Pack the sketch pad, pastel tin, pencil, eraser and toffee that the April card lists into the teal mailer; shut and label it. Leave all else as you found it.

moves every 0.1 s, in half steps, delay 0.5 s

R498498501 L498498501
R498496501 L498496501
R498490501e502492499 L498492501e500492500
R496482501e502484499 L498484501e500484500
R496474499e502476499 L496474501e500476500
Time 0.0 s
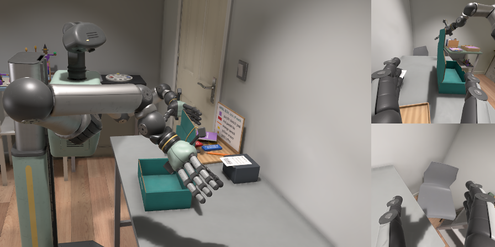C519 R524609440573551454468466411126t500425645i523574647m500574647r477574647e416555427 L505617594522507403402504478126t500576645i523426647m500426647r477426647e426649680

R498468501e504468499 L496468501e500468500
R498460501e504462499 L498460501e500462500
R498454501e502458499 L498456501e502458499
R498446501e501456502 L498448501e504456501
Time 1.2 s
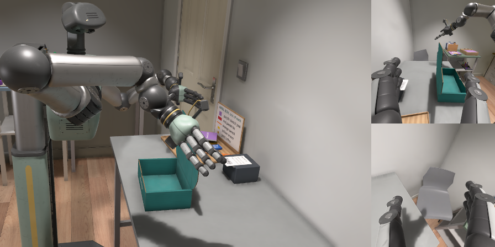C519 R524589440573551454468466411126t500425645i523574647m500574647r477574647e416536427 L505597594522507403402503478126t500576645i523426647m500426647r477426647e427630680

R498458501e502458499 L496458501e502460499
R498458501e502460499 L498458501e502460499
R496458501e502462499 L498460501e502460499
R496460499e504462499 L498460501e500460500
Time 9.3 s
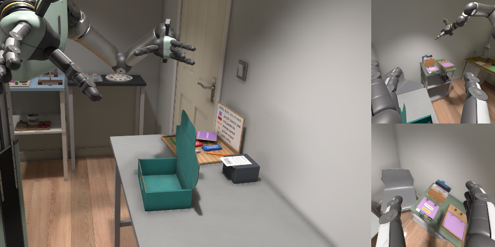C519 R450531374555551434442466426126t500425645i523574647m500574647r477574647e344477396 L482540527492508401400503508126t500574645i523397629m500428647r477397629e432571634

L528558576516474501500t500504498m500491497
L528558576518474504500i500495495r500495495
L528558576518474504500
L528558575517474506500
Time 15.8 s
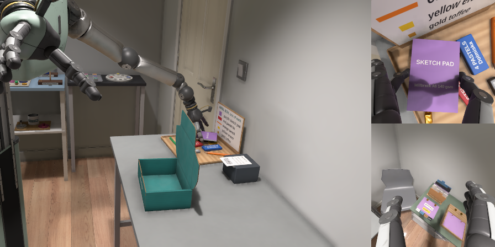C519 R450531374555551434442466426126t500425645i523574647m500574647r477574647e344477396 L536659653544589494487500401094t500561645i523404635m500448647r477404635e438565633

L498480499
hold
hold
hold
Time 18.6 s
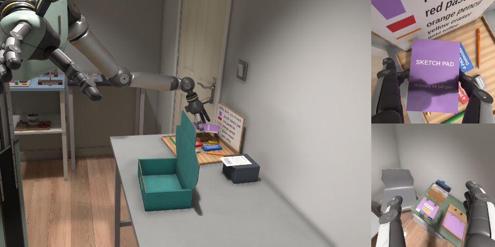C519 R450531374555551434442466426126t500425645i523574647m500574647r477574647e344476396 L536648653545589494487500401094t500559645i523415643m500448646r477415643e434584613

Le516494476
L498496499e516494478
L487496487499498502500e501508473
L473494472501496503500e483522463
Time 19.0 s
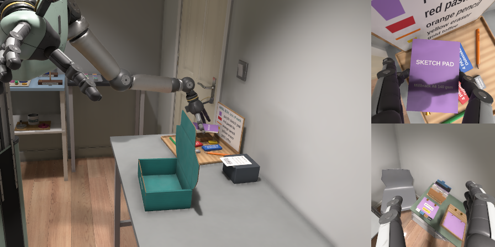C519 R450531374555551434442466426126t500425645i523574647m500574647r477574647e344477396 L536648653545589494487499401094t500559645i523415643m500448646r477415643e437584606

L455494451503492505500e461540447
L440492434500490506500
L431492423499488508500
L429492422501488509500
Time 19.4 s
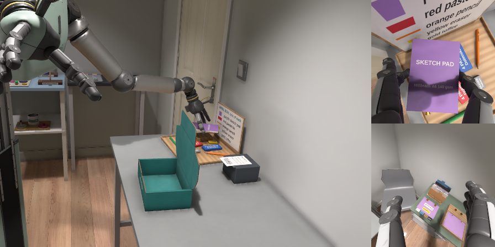C519 R450531374555551434442466426126t500425645i523574647m500574647r477574647e344477396 L536648653545589494487500401094t500559645i523415643m500448646r477415643e439584601

L427494421501488509500
L424492423499490508500
L426492425499490508500
L425492427499490508500
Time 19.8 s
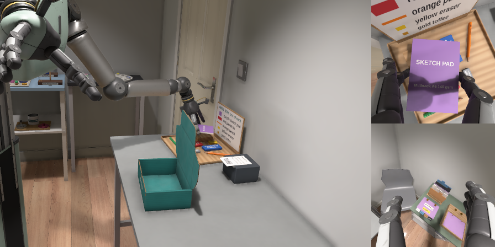C519 R450531374555551433442466426126t500425645i523574647m500574647r477574647e344477396 L524647642541591497494500400094t500559645i523415643m500448646r477415643e427594586

L423492428499492508500
L423490428499492508500
L423490428500492506500
L423490428498494506500
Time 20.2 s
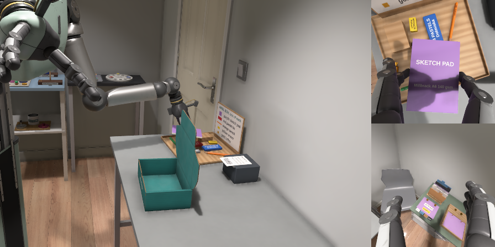C519 R450531374555551434442466426126t500425645i523574647m500574647r477574647e344477396 L508645624536593502503501400094t500559645i523415643m500448646r477415643e407602580

L428490426498494506500
L436488420500494506500
L445490412501494504500e476484585
L454490409499494502500e503482581
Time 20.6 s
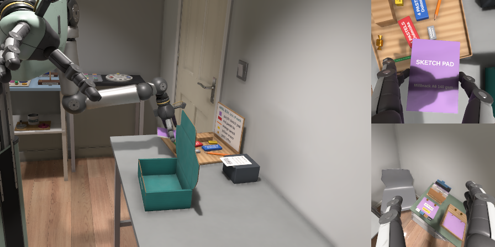C519 R450531373555551434442466426126t500425645i523574647m500574647r477574647e344477396 L492642608530595505510502401094t500559645i523415643m500448646r477415643e387605586

L464490404500494500500e536482575
L476490401500494500500
L491492400501496498500
L503494400501498496500
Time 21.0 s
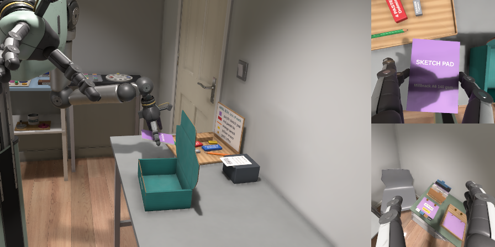C519 R450531373555551434442466426126t500425645i523574647m500574647r477574647e344477396 L477640590527596506515502401094t500559645i523415643m500448646r477415643e376603603

L517498403501498496500
L529500404502498494500
L541502406502500492500
L550506411502502492500
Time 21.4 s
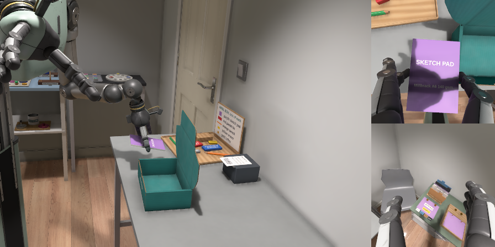C519 R450531374555551434442466426126t500425645i523574647m500574647r477574647e344477396 L470637567527596508520502402094t500559645i523415643m500448646r477415643e389599616

L555508417501504492500
L552508426501502492500
L540506442500502494500
L525502462499502496500
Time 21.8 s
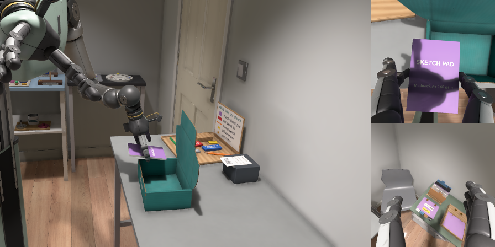C519 R450531373555551434442466426126t500425645i523574647m500574647r477574647e344477396 L475637545531595510521504402094t500559645i523415643m500448646r477415643e408598609

L510500482
hold
L499498504
hold
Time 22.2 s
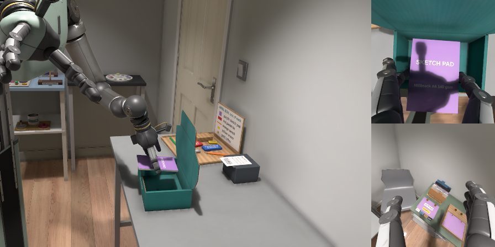C519 R450531373555551434442466426126t500425645i523574647m500574647r477574647e344477396 L487639526536593511520504402094t500559645i523415643m500448646r477415643e420597594

hold
hold
L499500504
L498500506
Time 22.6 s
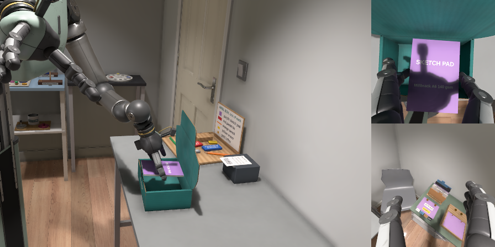C519 R450531374555551434442466426126t500425645i523574647m500574647r477574647e344476396 L489640522537592511519504402094t500559645i523415643m500448646r477415643e421597592

hold
hold
hold
L509506505500498500500
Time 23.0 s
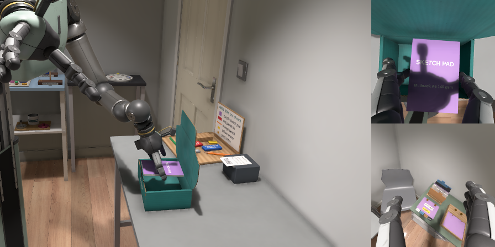C519 R450531373555551434442466426126t500425645i523574647m500574647r477574647e344477396 L489640523537592511519503402094t500559645i523415643m500448646r477415643e420597592

L519516506500496500500
L515528505
L507538504501498498500
L501542503
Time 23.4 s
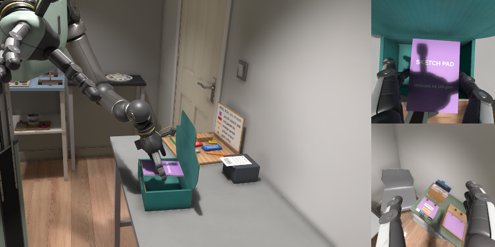C519 R450531374555551434442466426126t500425645i523574647m500574647r477574647e344477396 L489640523537592511519503402094t500559645i523415643m500448646r477415643e420597592

L497542501
L497542501
L497542503
L499538504
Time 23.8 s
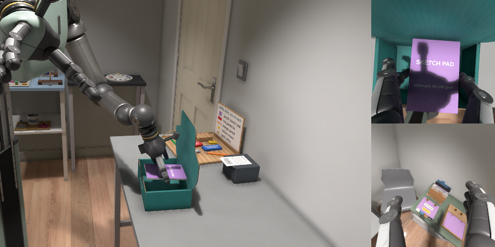C519 R450531373555551434442466426126t500425645i523574647m500574647r477574647e344477396 L492646524537592512522504402094t500559645i523415643m500448646r477415643e419598590

L499532502
L497526501
L497520501t500491501i500497498m500515500r500497498
L497510501t500497500i500499499m500505500r500499499
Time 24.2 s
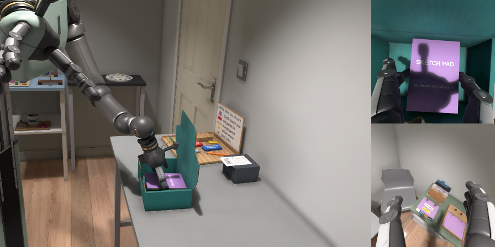C519 R450531373555551434442466426126t500425645i523574647m500574647r477574647e344477396 L492656524537592512522504403094t500559645i523415643m500448646r477415643e417599588

Lt500501500i500499500m500499500r500499500
hold
L499500502t500501500i500498499r500498499
Lt500501500m500499500
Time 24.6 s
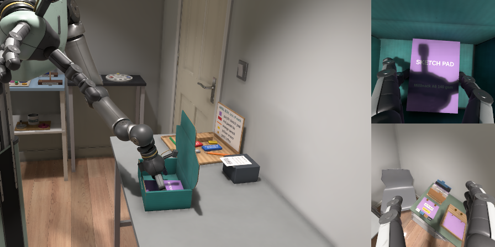C519 R450531373555551434442466426126t500425645i523574647m500574647r477574647e344477396 L492662524537592512522504403094t500559645i523415643m500448646r477415643e415600587

Lt500504501i500497498m500497500r500497498
Lt500510501i500493495m500490500r500493495
Lt500514501m500486500
Lt500513499i500488491m500489500r500488491
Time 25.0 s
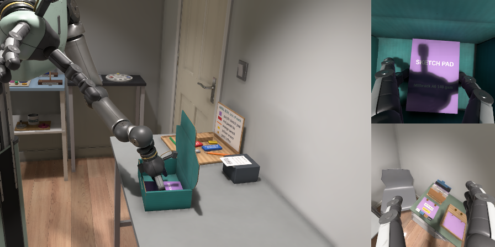C519 R450531374555551434442466426126t500425645i523574647m500574647r477574647e344477396 L492663524537592512522503402097t500560645i523415643m500445646r477415643e415600587

Lt500513497i500490492r500490492
Lm500499500r500491493
Lt500503499i500488490r500488490
Lt500496501
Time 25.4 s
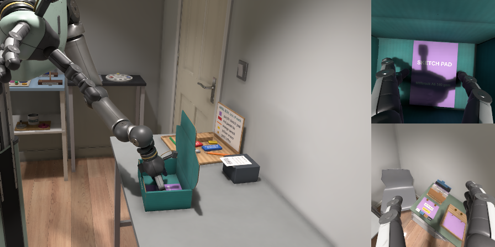C519 R450531374555551434442466426126t500425645i523574647m500574647r477574647e344477396 L492663524537592511522503402114t500568646i523413641m500437647r477413641e415600587

Lt500493501
Lt500494501i500494495
Lt500496500i500497498r500497498
Lt500497500i500496497r500497498
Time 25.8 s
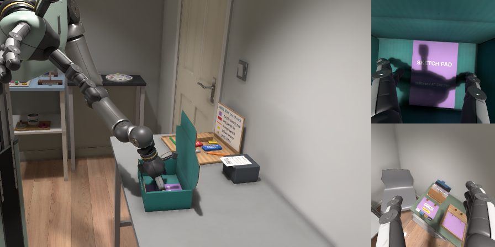C519 R450531373555551434442466426126t500425645i523574647m500574647r477574647e344477396 L492663524537592512522504402126t500580643i523407637m500431646r477407637e415600586

Li500498498r500497497
Lt500498500i500499499
hold
Li500498498r500497497
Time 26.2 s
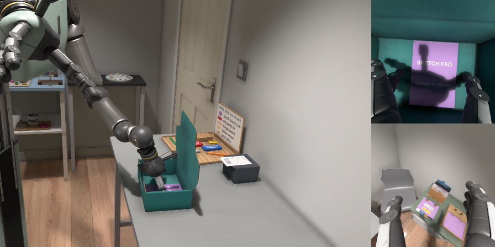C519 R450531374555551434442466426126t500425645i523574647m500574647r477574647e344477396 L492663524537592512522504402125t500573645i523400631m500431646r477400632e415600586

Lt500499500i500498498
L499496502
L497482501
L497460501t500498500i500498498m500502500r500498498
